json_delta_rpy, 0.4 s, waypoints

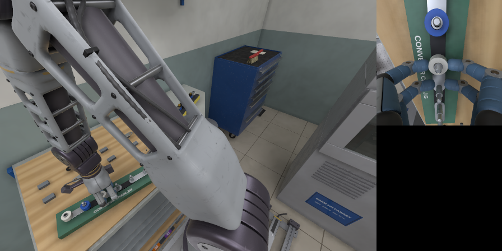R 646 125 42, 1 0 -100, 98 -18 1, 25, tips 18 -22 131, 18 20 131, -18 16 130, -18 -15 130. Base. Camera 242 127 604, 51 -57 -65, -74 -67 0

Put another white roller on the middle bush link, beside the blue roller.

{"arm": {"position": {"x": 0.1, "y": 0.1, "z": -1.8}, "rotation": {"roll": -0.2, "pitch": -0.1, "yaw": -0.4}, "grip": 0.17, "thumb": {"thumb_x": 0.0, "thumb_y": 1.2, "thumb_z": -0.3}, "index": {"index_x": 0.0, "index_y": -1.0, "index_z": 0.0}, "middle": {"middle_x": 0.0, "middle_y": -0.2, "middle_z": -0.7}, "ring": {"ring_x": 0.0, "ring_y": -0.1, "ring_z": -0.1}}, "base": {"forward": 0.0, "left": 0.9, "turn_left": 0.0}}
